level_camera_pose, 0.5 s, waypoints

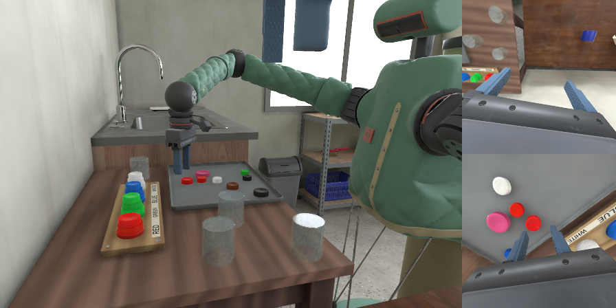R -142 247 822, -1 100 0, -28 0 -96, 45. L 47 -33 257, 0 100 0, 6 0 -100, 110. Camera 301, 0 24 97, 100 -1 0
R464562455499600500472500404045 L512492314500600500506500400110

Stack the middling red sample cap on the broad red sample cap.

R467566458500600500472500404045
